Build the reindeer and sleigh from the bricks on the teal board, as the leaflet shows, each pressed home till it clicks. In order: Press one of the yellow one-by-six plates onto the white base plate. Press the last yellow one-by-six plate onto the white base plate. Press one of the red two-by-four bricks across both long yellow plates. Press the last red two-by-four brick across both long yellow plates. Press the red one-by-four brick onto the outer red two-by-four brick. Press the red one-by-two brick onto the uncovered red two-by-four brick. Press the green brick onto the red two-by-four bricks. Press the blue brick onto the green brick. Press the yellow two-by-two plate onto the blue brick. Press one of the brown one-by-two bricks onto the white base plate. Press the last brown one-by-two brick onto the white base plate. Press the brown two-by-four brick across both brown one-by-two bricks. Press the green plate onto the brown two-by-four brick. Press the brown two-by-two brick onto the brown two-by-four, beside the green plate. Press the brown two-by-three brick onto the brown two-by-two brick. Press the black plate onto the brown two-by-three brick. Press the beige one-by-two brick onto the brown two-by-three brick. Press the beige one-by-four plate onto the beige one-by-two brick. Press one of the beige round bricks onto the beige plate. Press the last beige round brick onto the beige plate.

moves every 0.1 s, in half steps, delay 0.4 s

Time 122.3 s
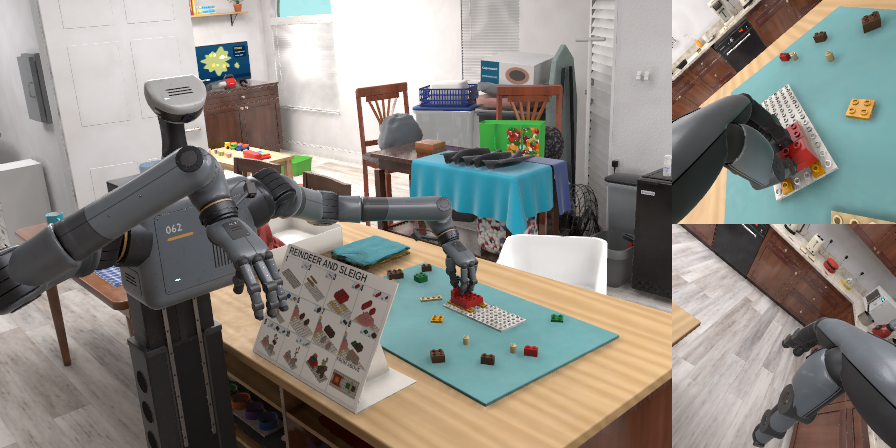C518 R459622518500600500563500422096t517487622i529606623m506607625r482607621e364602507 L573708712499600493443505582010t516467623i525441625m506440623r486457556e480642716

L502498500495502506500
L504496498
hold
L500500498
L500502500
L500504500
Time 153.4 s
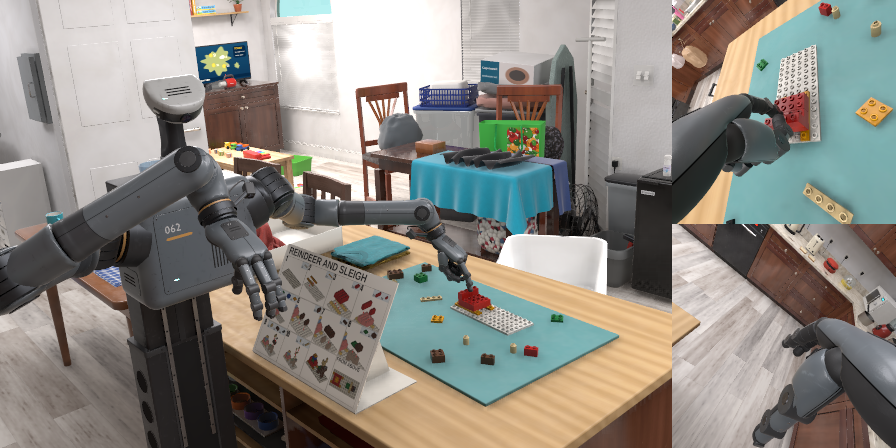C518 R459622518500600501563500422096t517487622i529606623m506607625r482607621e364602507 L567705717491599505413490547000t536423594i530387619m506460565r487463559e464645719

L497510506i499509503
L497496506
L498486504
L498476504i499507503
L498462502
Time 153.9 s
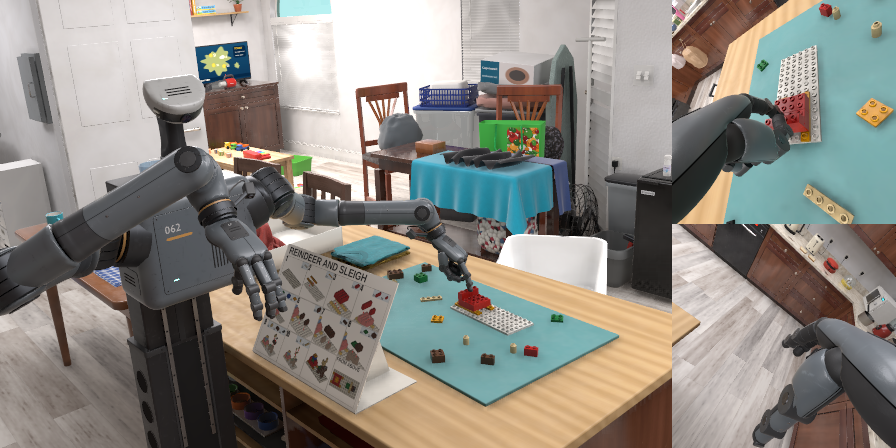C518 R459622518500600501563500422096t517487622i529606623m506607625r482607621e364602507 L567705717491599505413489547000t536423594i530388620m506460565r487463559e464645719

L498458500502500502500i500497499
L500474498i501494498
L500492498i501494498
L502500500
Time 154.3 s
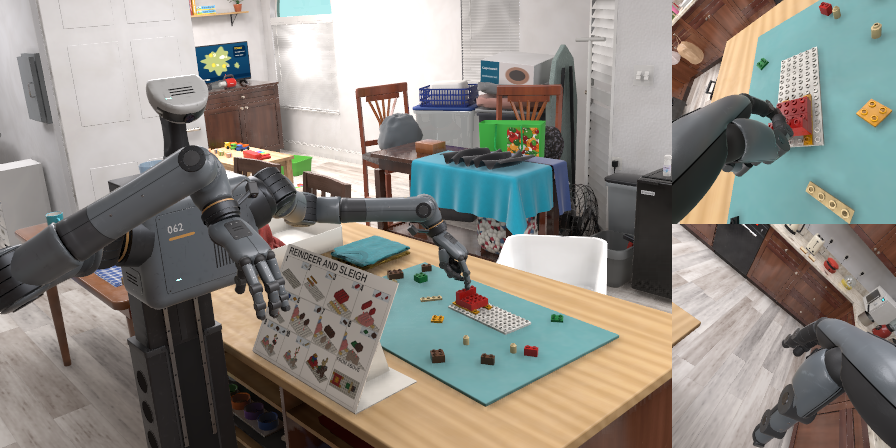C518 R460622518500600500563500422096t517487622i529606623m506607625r482607621e364602507 L567702718488599507413486547000t536423594i529396623m506460565r487463559e464643720

Li500499499
hold
Lt499507508m500501504
Lt496528524i500501501m500500521r500499501
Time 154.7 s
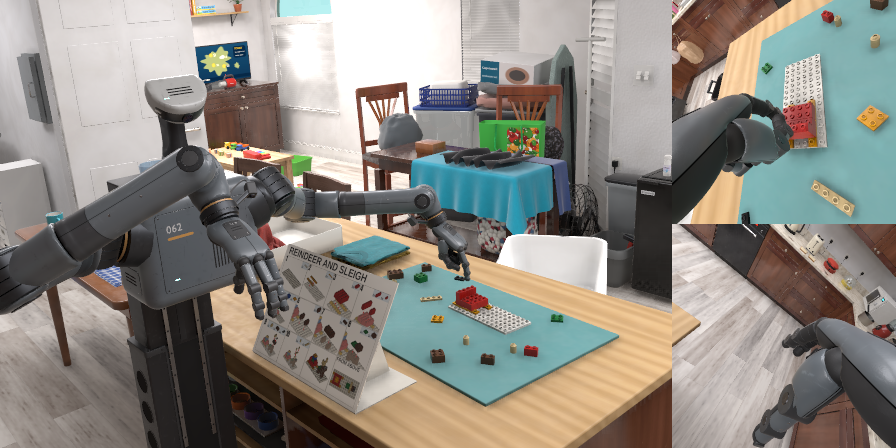C518 R459622518500600500563500422096t517487622i529606623m506607625r482607621e364602507 L566696718487599507413485547000t536423594i529391622m506460565r487463559e464641721

Lt491556530i499505503m500473551r500499504
Lt486570521i500504503m500440553r500499504
Lt485560505i500502502m500442533r500499504
Lt490538495m500464507r500498504
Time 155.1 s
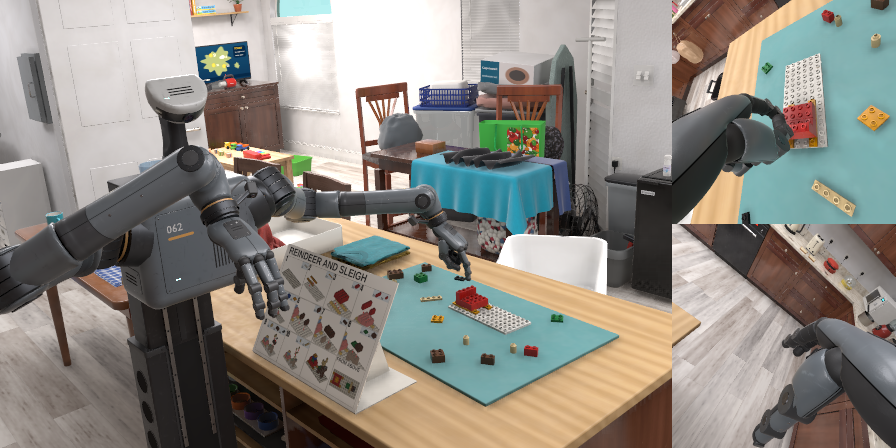C518 R459622518500600500563500422096t517487622i529606623m506607625r482607621e364602507 L566696718487599507413485547000t535427599i529390621m506461568r487463559e464641721

Lm500482499
hold
Lt499503499
L500498498t499490502i500503501m500504500
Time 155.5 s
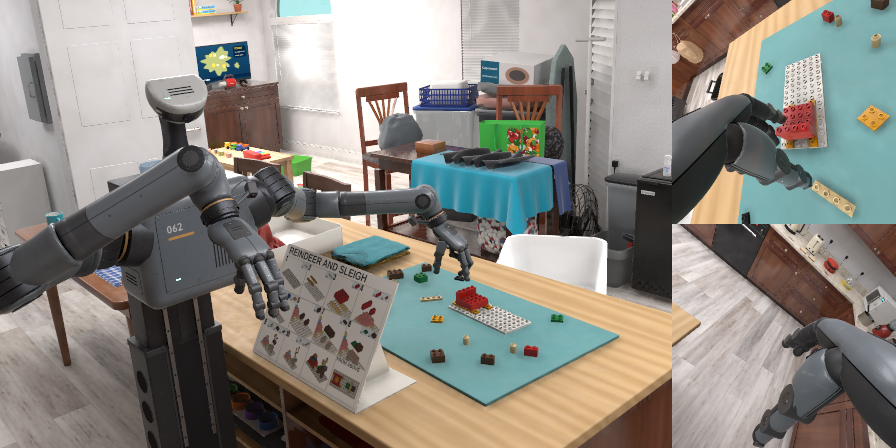C518 R459622518500600500563500422096t517487622i529606623m506607625r482607621e364602507 L567696718487599507413485547085t520501625i529394624m506406626r487461564e464641721

L505490488498498496500t499484502i499508501m500511500
L514482475497496494500t500483501i499511500m500512500
L524482456495496491500t500488500i499509499m500512500
L536484437495494491500t500488500m500512500
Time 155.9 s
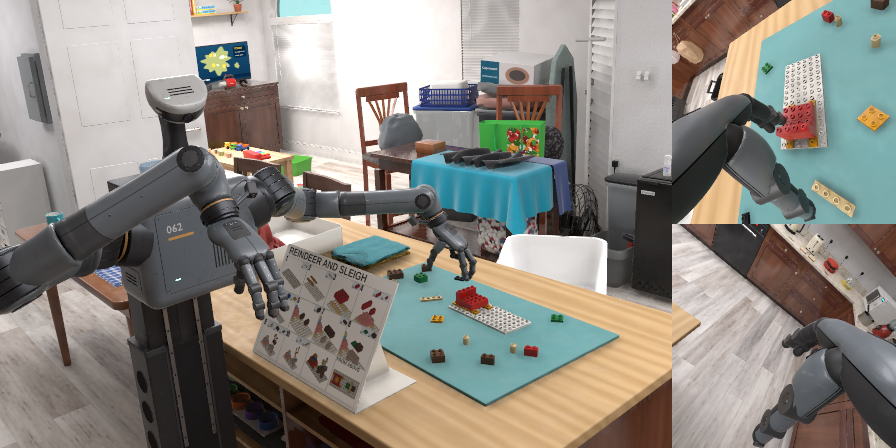C518 R459622518500600500563500422096t517487622i529606623m506607625r482607621e364602507 L567696718487599507413485547096t517512622i529396624m506394625r487460567e464641721

L544488424497492492500t500486500i499506499m500512500
L548492416497492492500t500485500i499511500m500512500
L549494414497492492500i499512500m500512500
L549494414497492492500t500498500i499512500m500512500
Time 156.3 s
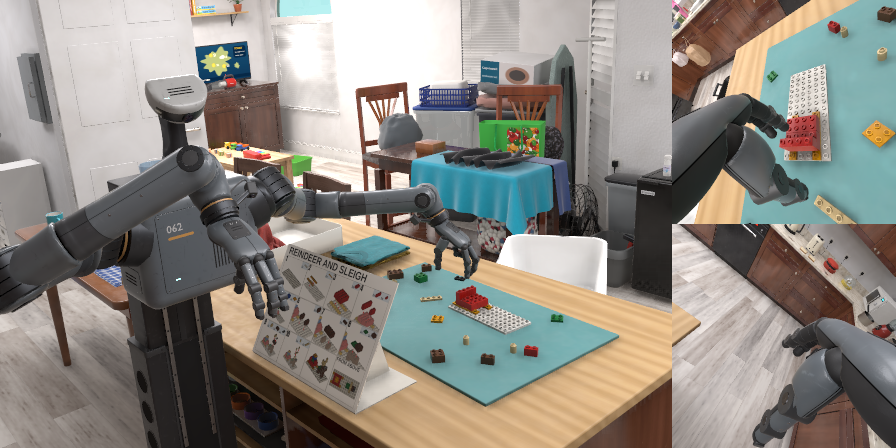C518 R459622518500600500563500422096t517487622i529606623m506607625r482607621e364602507 L571693710492600504411491544067t517493623i528409625m506409625r487460567e466642720

L549498414497492494500t500499500i499511500m500505500e544510478
L549500412496492496500t500499500i500505500m500504500e551508475
L549502414498490498500t500501500i500501500m500501500
L551502412500490498500t500495499i500502499m500505499r500500499
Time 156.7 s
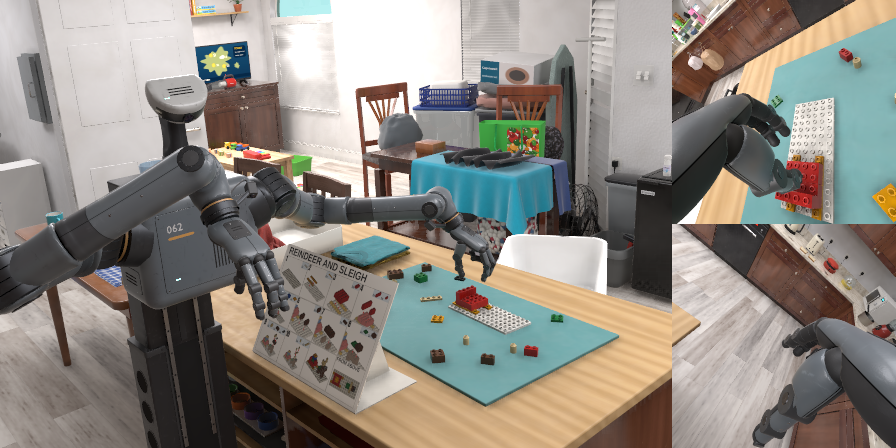C518 R459622518500600500563500422096t517487622i529606623m506607625r482607621e364602507 L582691692497600501408497539038t517477624i526421625m506425625r487460567e474646716

L551504412500492498500t500499500i500502500m500501500r500500501
L549506414500492498500t500496500i500502500m500502500r500500499
L546508418500492498500t500501500m500498500r500500501
L542510424500492500500t500501500m500499500
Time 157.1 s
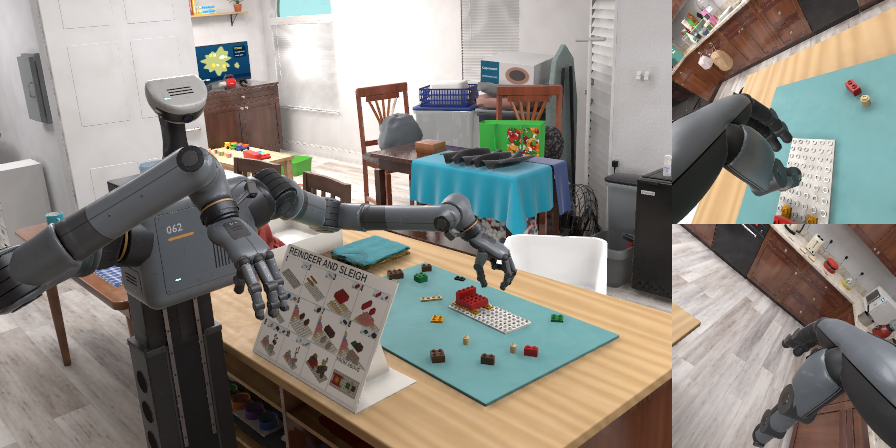C518 R459622518500600500563500422096t517487622i529606623m506607625r482607621e364602507 L593691673499600500405499532032t517478624i526428625m506430625r487460567e487647709

L536512435500494500500
L529516449500494498500
L517516466
L508516481
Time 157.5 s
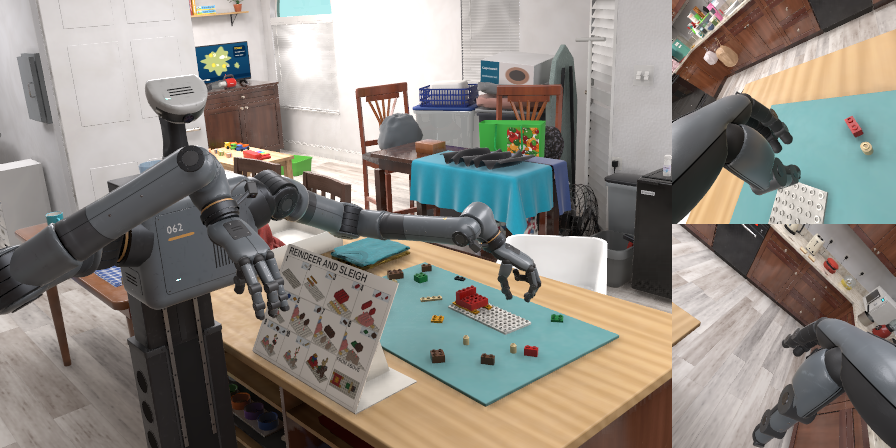C518 R459622518500600500563500422096t517487622i529606623m506607625r482607621e364602507 L604692654500600500403500526028t517475623i526430625m506431624r487460567e500649698

L503508492
L500502498
hold
L500500500
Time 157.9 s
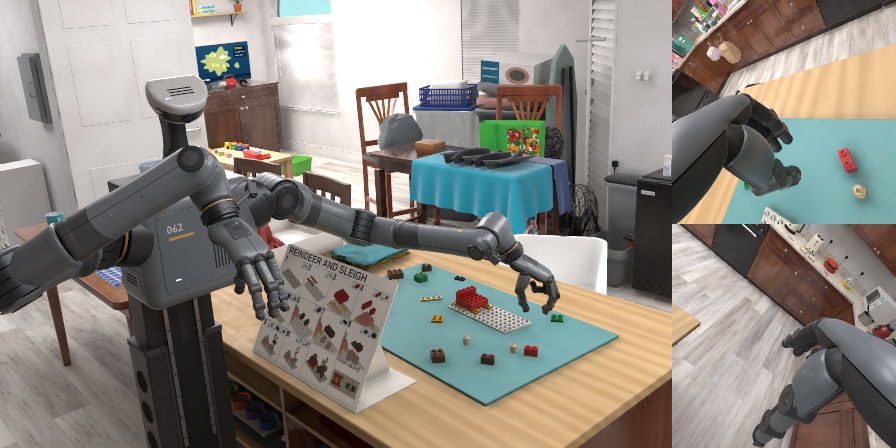C518 R460622518500600500563500422096t517487622i529606623m506607625r482607621e364602507 L609696644500600500403500523029t517476623i526430625m506431625r487460567e505651690

Le501490506
Le508466519
L500498500e515442528
Le518434526
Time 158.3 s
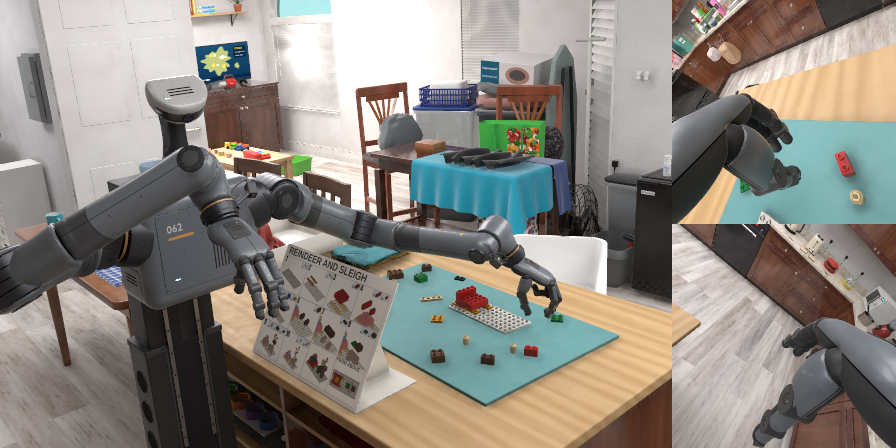C518 R459622518500600500563500422096t517487622i529606623m506607625r482607621e364602507 L610696644500600500403500523029t517476623i526430625m506431625r487460567e505651690

L500498500r500500499e518428520
Le517430514
Le520426506
L500498500e518430500
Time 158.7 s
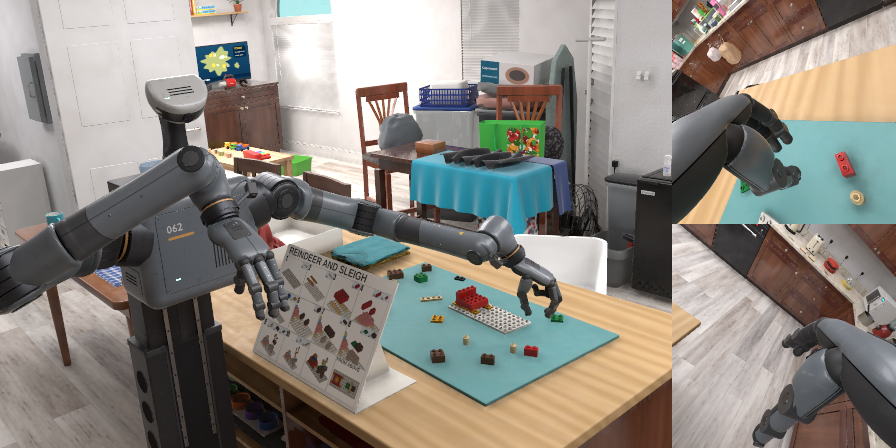C518 R459622518500600500563500422096t517487622i529606623m506607625r482607621e364602507 L610696644500600501403500523029t517476623i526430625m506431625r487460567e508640695

Le517438494
L500498498e513442489
Re500498500 Le513448487
Le511454485
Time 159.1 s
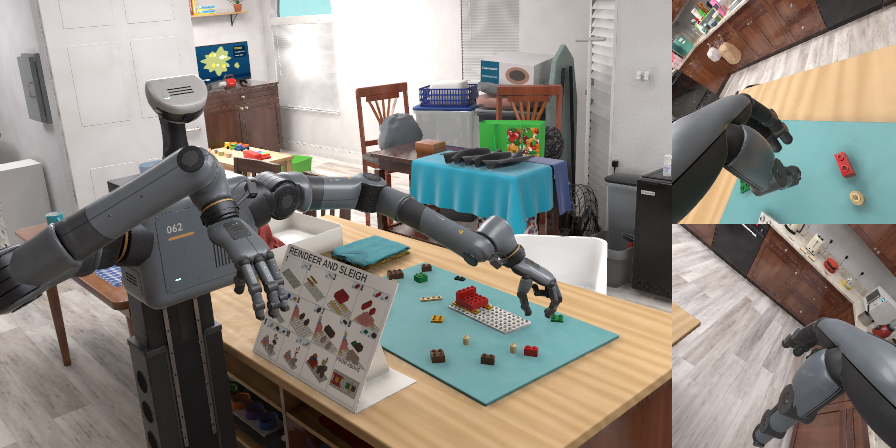C518 R459622518500600500563500422096t517487622i529606623m506607625r482607621e364602507 L610696644500600501403500522029t517476623i526430625m506431625r487460566e512625696

hold
hold
hold
hold
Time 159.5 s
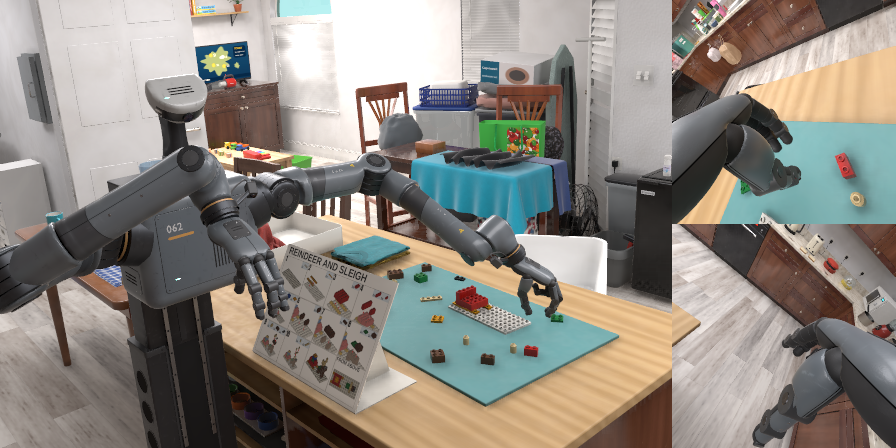C518 R459622518500600500563500422096t517487622i529606623m506607625r482607621e364602507 L610696644500600500403500522029t517476623i526430625m506431625r487460566e514616694

L498500496500484500500
L495500491500468500500e502504498
L493502489500464498500
L493504489500466498500
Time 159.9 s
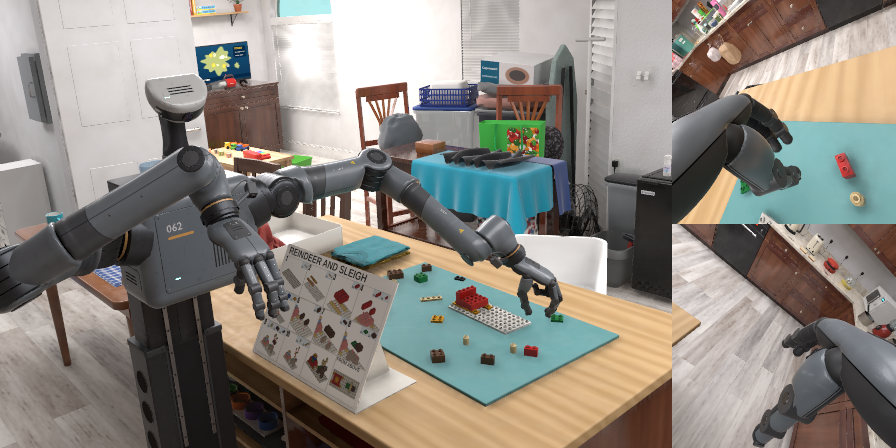C518 R459622518500600500563500422096t517487622i529606623m506607625r482607621e364602507 L610696644500600500403500522029t517476623i526430625m506431625r487460566e515613693

L493508489498464500500
L493508489500464500500
L493510489500464500500
L493512489500464500500
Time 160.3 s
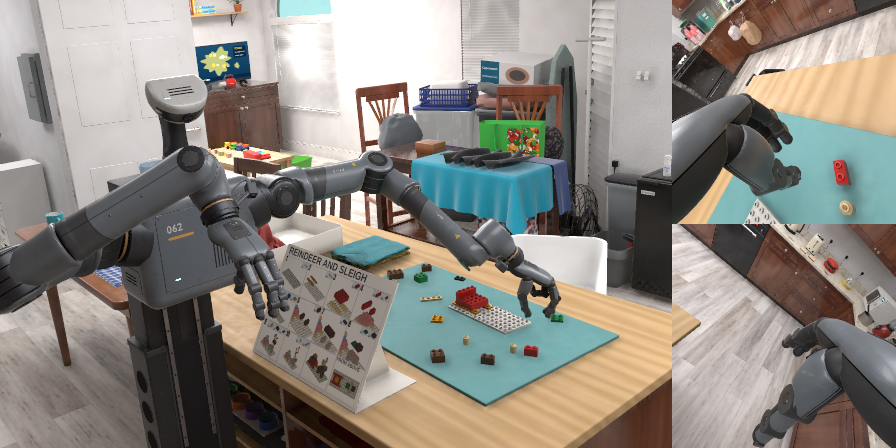C518 R459622518500600500563500422096t517487622i529606623m506607625r482607621e364602507 L609697642500600500400500500029t517476623i526430625m506431625r487460566e516614693

L493512489502464500500
L493512489502466500500
L493512489500466500500
L495512491500464500500
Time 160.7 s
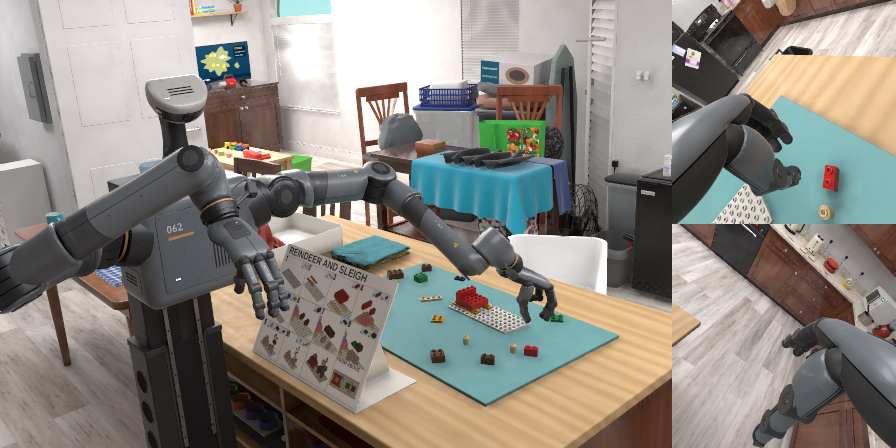C518 R459622518500600500563500422096t517487622i529606623m506607625r482607621e364602507 L607699639500600499405500469029t517476623i526430625m506431625r487460566e517622689

L495510491500464500500
L495512491500464500500
L495514491500464500500
L493514489500466500500
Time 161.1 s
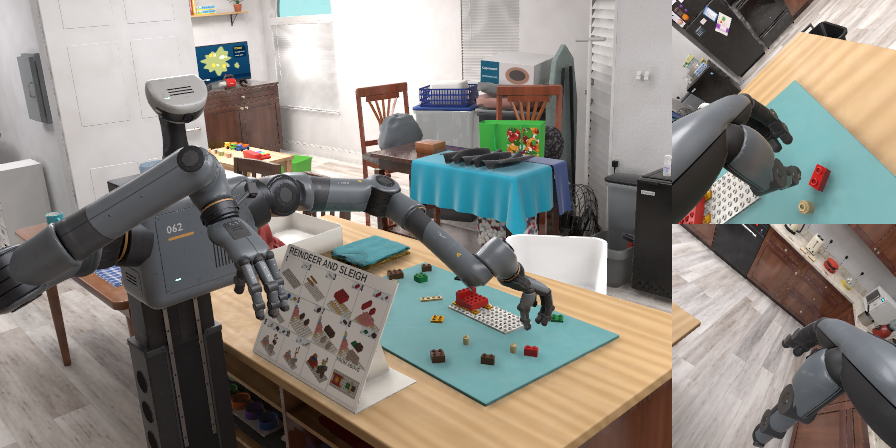C518 R459622518500600500563500422096t517487622i529606623m506607625r482607621e364602507 L606701637500600500415500447029t517476623i526430625m506431625r487460566e519628685

L493512489502466500500
L495514491502464500500
L495514493500466500500
L495514493500470500500
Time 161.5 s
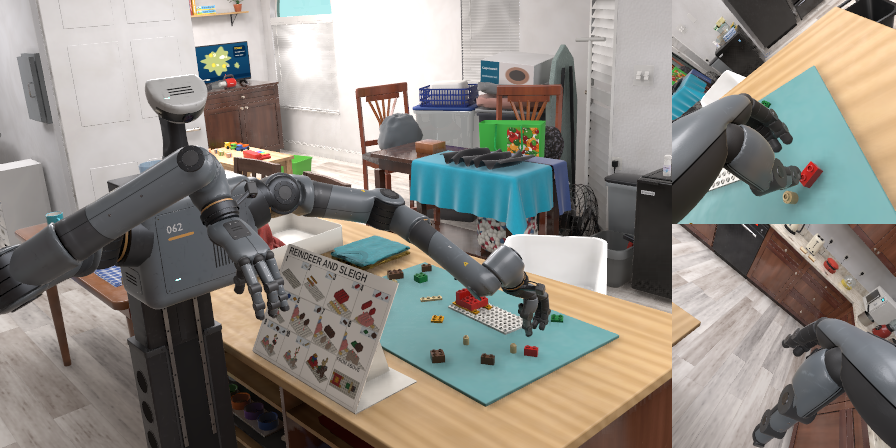C518 R459622518500600500563500422096t517487622i529606623m506607625r482607621e364602507 L605704635500600499435500424029t517476623i526430625m506431625r487460566e521636676

L496510496502482500500
hold
hold
L500498502
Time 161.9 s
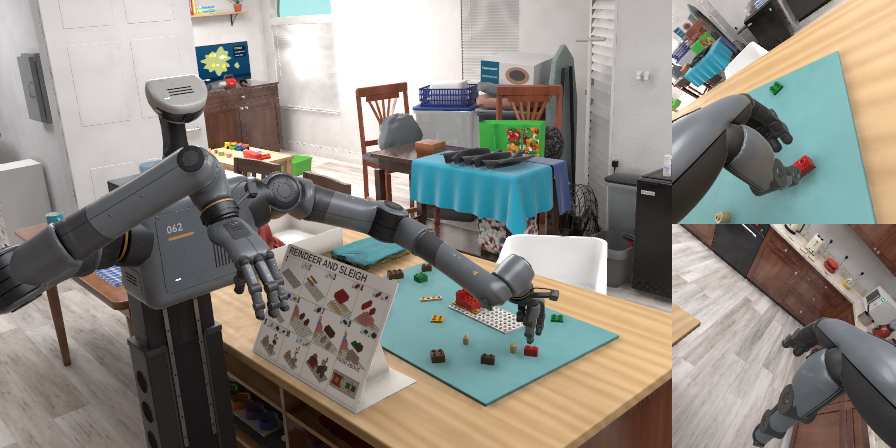C518 R459622518500600500563500422096t517487622i529606623m506607625r482607621e364602507 L604707633500600500457500410029t517476623i526430625m506431625r487460566e522641666

hold
hold
L500516498498502500500
L500532498
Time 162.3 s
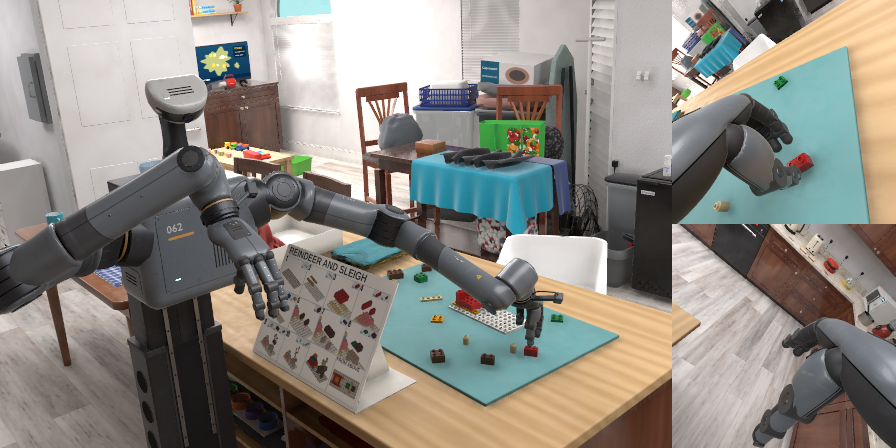C518 R459622518500600500563500422096t517487622i529606623m506607625r482607621e364602507 L604708633500600501459501409029t517476623i526430625m506431625r487460566e522642665

L500536500e499506490
L500528500e499504492
L500516500
hold
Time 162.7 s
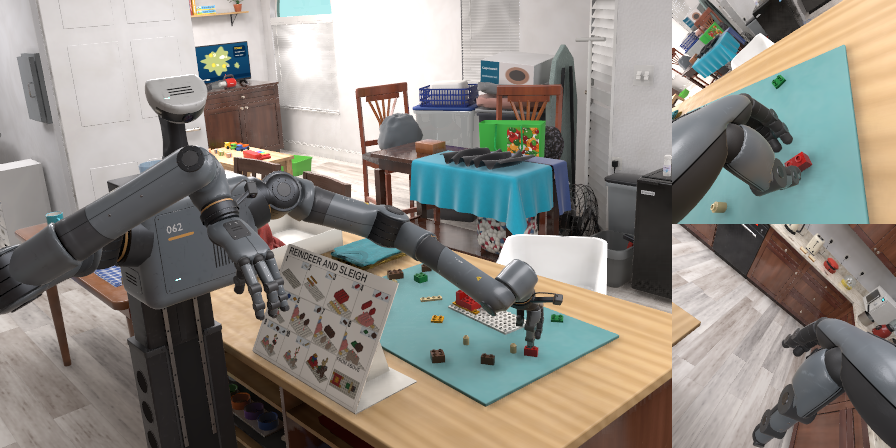C518 R459622518500600500563500422096t517487622i529606623m506607625r482607621e364602507 L604711633500600500458500409029t517476623i526430625m506431625r487460566e521643664

hold
hold
L500500500500502500500t500495500i500504500m500505500
hold
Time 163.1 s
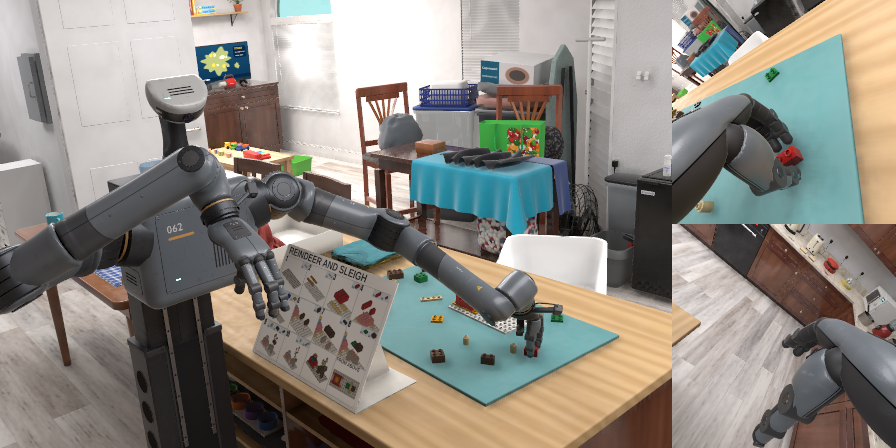C518 R459622518500600500563500422096t517487622i529606623m506607625r482607621e364602507 L604715633500600500459500409029t517476623i526430625m506431625r487460566e521644662

Li500505500m500505500
Lt500496500i500505500m500505500
Li500505500m500505500
Lt500496500i500505500m500505500
Lt500496500i500505500m500505500
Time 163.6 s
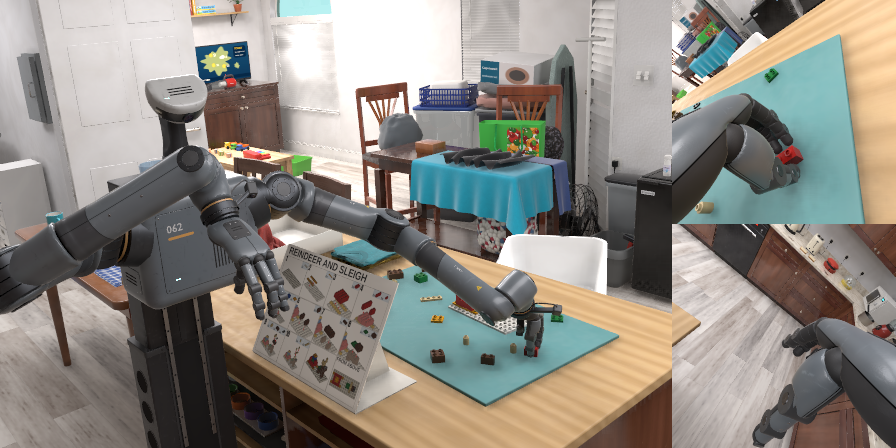C518 R459622518500600500563500422096t517487622i529606623m506607625r482607621e364602507 L604715633500600500458500409022t517473623i525433625m506434625r487460566e521644663

L500498500t500496499i500502499m500502499
L500488500t501485495i500506497m500507496r500500498
L500478500t503475490i499511495m500511494r500500497
L502464502t503473489i499513495m500513494r500500497
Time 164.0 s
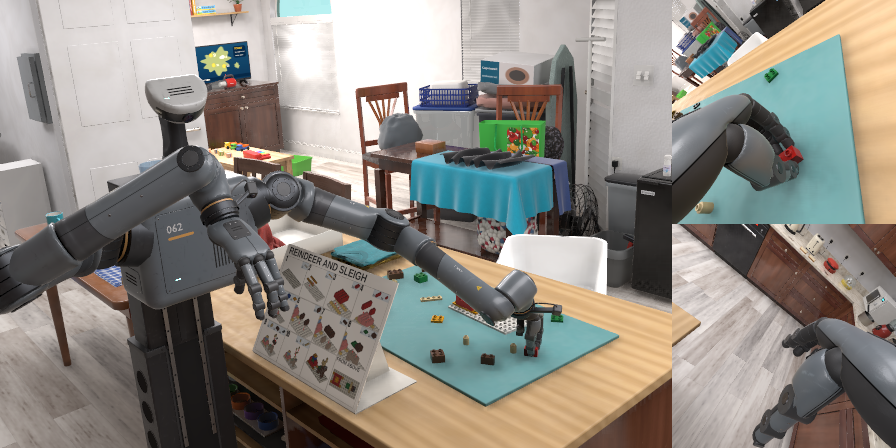C518 R459622518500600500563500422096t517487622i529606623m506607625r482607621e364602507 L604715633500600500458500409013t517469624i525439625m506440625r487460566e521644663

L504452504i499514495r500500497
L507450507r500500497
L508458505m500514493r500500497
L506468503r500500497
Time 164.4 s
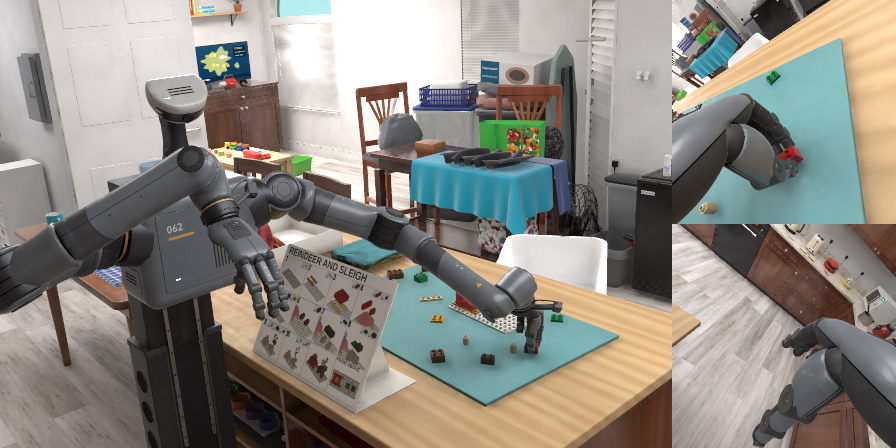C518 R459622518500600500563500422096t517487622i529606623m506607625r482607621e364602507 L604713633500600500458500409010t517467623i525440624m506441624r487460565e521643664

L504482502
L504490502r500499498
hold
hold
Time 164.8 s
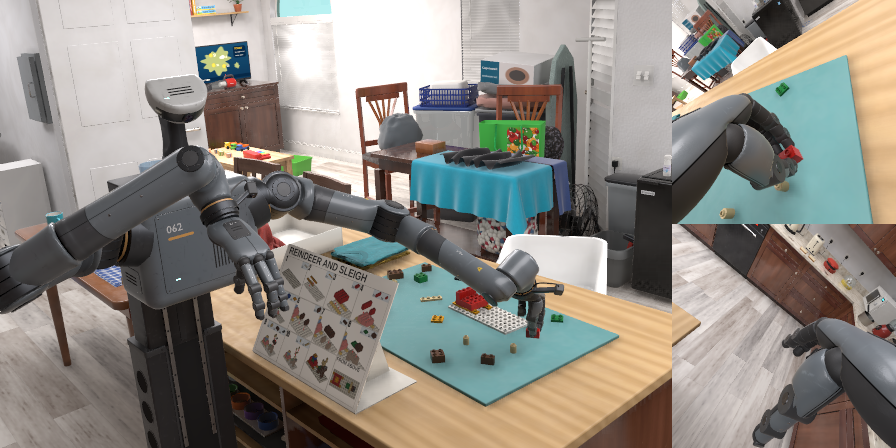C518 R459622518500600500563500422096t517487622i529606623m506607625r482607621e364602507 L605703634500600500458500409010t516466623i525440624m506441624r487460561e522639667

Lr500499499
B499500500
B491500500
B476500500
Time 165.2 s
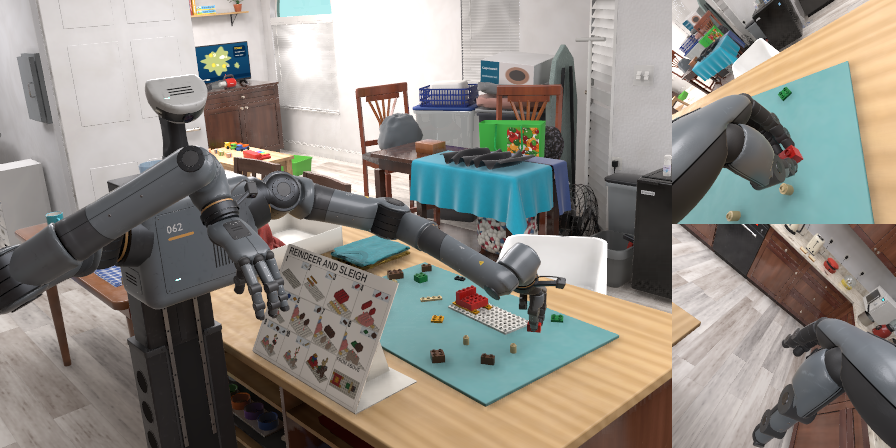C518 R459622518500600500563500422096t517487622i529606623m506607625r482607621e364602507 L606700635500600500458500409010t516466623i525440624m506441624r487459558e523638667

L495496506498500500500 B462500500
B453500500
B449500500
L493496505 B453500500
B464500500
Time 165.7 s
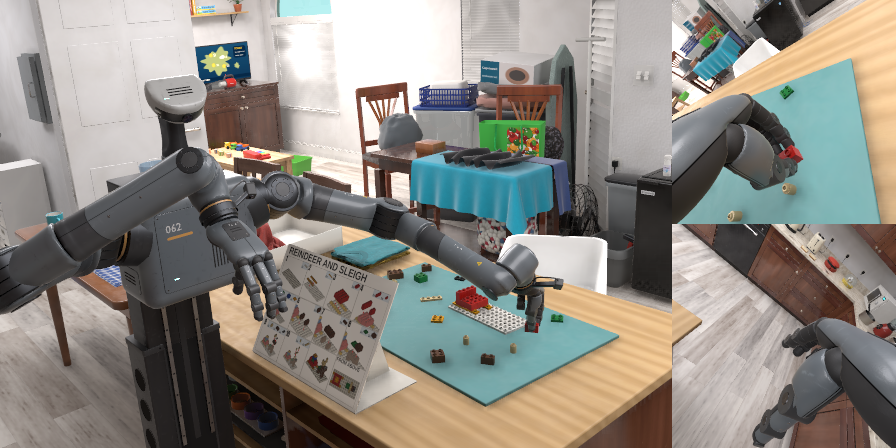C518 R458623520500600501563501422096t517487622i529606623m506607625r482607621e361602511 L604701637500600501458500409010t516466623i525440624m506441624r487458557e520638671

B479500500
hold
hold
hold
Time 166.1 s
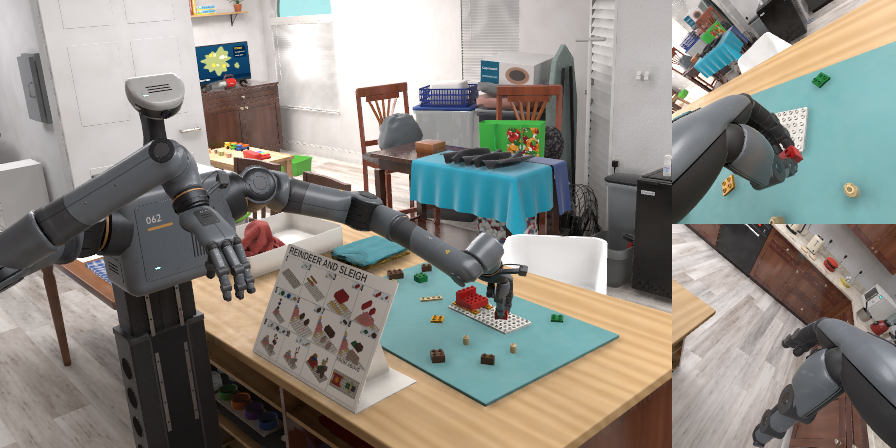C518 R440621542501600500563499422096t517487622i529606623m506607625r482607621e346602530 L587699658501600499458499409010t516466623i525440624m506441624r487458557e504638690

hold
hold
hold
hold
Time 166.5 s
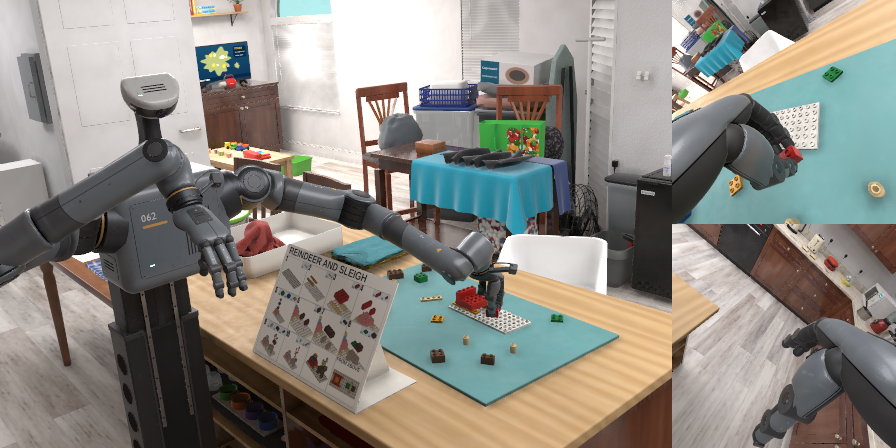C518 R440622542500600501563500422096t517487622i529606623m506607625r482607621e345602531 L586701658500600499458499409010t516466623i525440624m506441624r487458557e503638691

hold
hold
hold
hold
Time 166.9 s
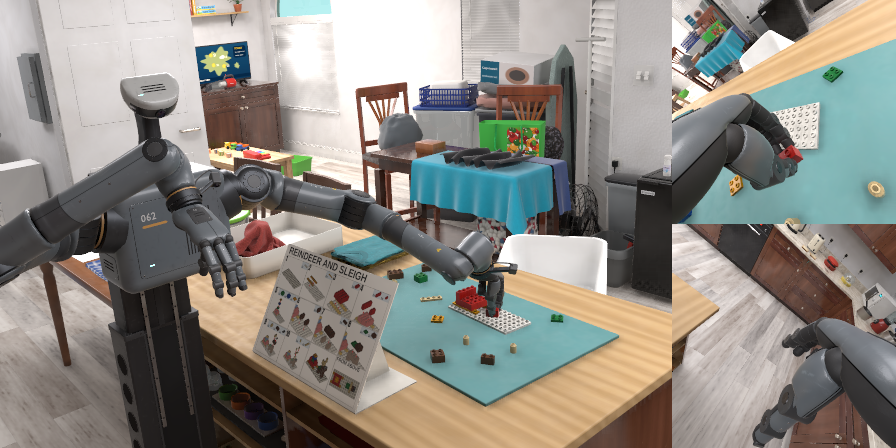C518 R439622543500600500563500422096t517487622i529606623m506607625r482607621e344602531 L586700659500600499458499409010t516466623i525440624m506441624r487458557e503638691

Le492520495
Le489536491
Le487536489
Le489530489
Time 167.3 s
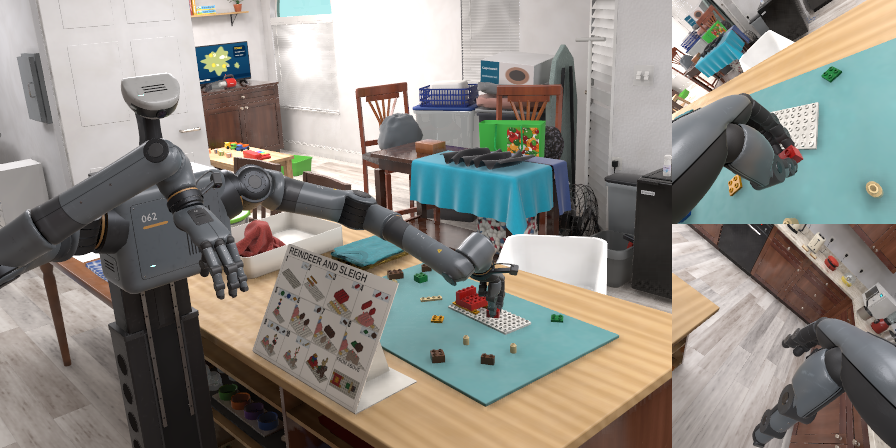C518 R440622542500600500563500422096t517487622i529606623m506607625r482607621e345602531 L586700659500600499458499409010t516466623i525440624m506441624r487458557e503638691

hold
L498502502
hold
L500500500
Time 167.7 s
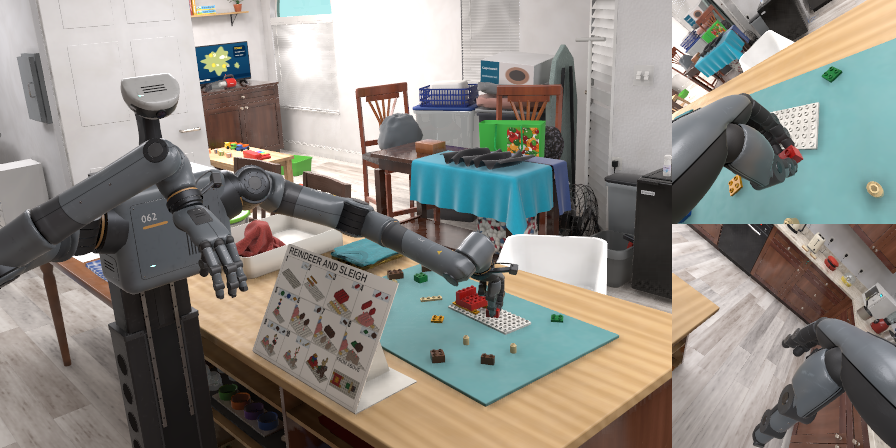C518 R440622542500600500563500422096t517487622i529606623m506607625r482607621e345602531 L586700658500600499458499409010t516466623i525440624m506441624r487458557e500645689

hold
L500496500500502500500
L499490506502514500500
L499484512502526500500t505475490r500499499
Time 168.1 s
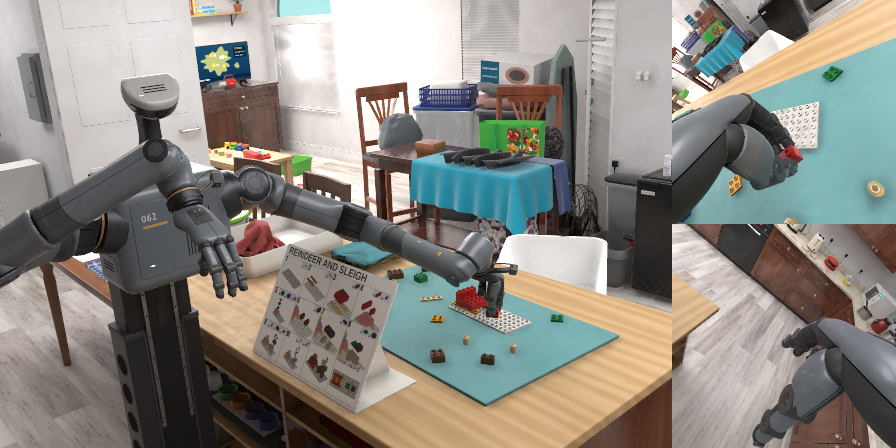C518 R440622542500600500563500422096t517487622i529606623m506607625r482607621e345602531 L586700659500600499458499409010t516466623i525440624m506441624r487458557e500646689

L498484520500532500500
L498488524500534500500
L499492526500536500500
L500494524498536502500
L498496524500536502500
